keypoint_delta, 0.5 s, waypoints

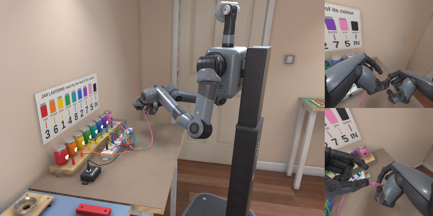R -84 509 1397, -39 71 -59, -63 27 73, 0, tips 16 35 107, 25 56 108, 6 45 64, -14 43 56. L -110 450 1376, 26 74 62, 91 4 -42, 9, tips 24 -26 124, 25 -67 125, 6 -35 75, -12 -33 68. Base. Camera 617, 0 31 95, 100 -1 0

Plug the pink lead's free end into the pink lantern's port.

R500500500500500501500500501t502506498i499494497m500500501r500500500 L509533490505492504515491503t500501500i500501500m500500500r500500500 B500500500
